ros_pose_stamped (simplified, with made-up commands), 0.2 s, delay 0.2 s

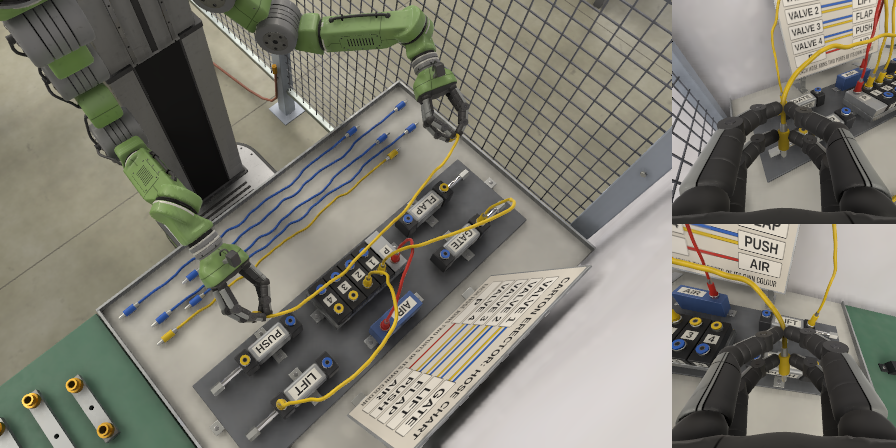R 602 -219 155, 87 0 -49, 11 -97 21, 0, tips 18 -8 147, 18 8 148, -18 12 146, -18 -12 146. L 578 350 173, 89 -33 -32, -40 -90 -16, 1, tips 19 7 147, 18 -10 148, -18 -12 146, -18 12 146. Base. Camera 881 -294 1159, -29 28 -91, 67 74 1
right_pose: {position: {x: 0.6022, y: -0.2186, z: 0.1553}, orientation: {x: 0.856, y: 0.102, z: 0.503, w: 0.062}}
right_gripper: {position: 0.0000}
right_thumb: {thumb_x: 0.0182, thumb_y: -0.0076, thumb_z: 0.1474}
right_index: {index_x: 0.0184, index_y: 0.0077, index_z: 0.1475}
right_middle: {middle_x: -0.0184, middle_y: 0.0121, middle_z: 0.1465}
right_ring: {ring_x: -0.0184, ring_y: -0.0123, ring_z: 0.1461}
left_pose: {position: {x: 0.5784, y: 0.3498, z: 0.1726}, orientation: {x: 0.784, y: -0.213, z: 0.581, w: 0.054}}
left_gripper: {position: 0.0008}
left_thumb: {thumb_x: 0.0188, thumb_y: 0.0070, thumb_z: 0.1475}
left_index: {index_x: 0.0184, index_y: -0.0098, index_z: 0.1477}
left_middle: {middle_x: -0.0184, middle_y: -0.0121, middle_z: 0.1464}
left_ring: {ring_x: -0.0184, ring_y: 0.0124, ring_z: 0.1464}
base: {forward: 0.0000, left: 0.0000, turn_left: 0.000}

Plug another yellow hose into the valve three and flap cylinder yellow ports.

right_pose: {position: {x: 0.6130, y: -0.1894, z: 0.1557}, orientation: {x: 0.802, y: 0.012, z: 0.597, w: 0.009}}
right_thumb: {thumb_x: 0.0182, thumb_y: 0.0073, thumb_z: 0.1402}
right_index: {index_x: 0.0184, index_y: -0.0121, index_z: 0.1374}
right_middle: {middle_x: -0.0184, middle_y: -0.0057, middle_z: 0.1389}
right_ring: {ring_x: -0.0184, ring_y: 0.0051, ring_z: 0.1387}
left_pose: {position: {x: 0.5840, y: 0.3435, z: 0.1737}, orientation: {x: 0.760, y: -0.140, z: 0.626, w: 0.108}}
left_gripper: {position: 0.0000}
left_thumb: {thumb_x: 0.0187, thumb_y: -0.0074, thumb_z: 0.1406}
left_index: {index_x: 0.0184, index_y: 0.0104, index_z: 0.1383}
left_middle: {middle_x: -0.0184, middle_y: 0.0054, middle_z: 0.1387}
left_ring: {ring_x: -0.0184, ring_y: -0.0049, ring_z: 0.1386}
base: {forward: 0.0001, left: 0.0000, turn_left: 0.000}
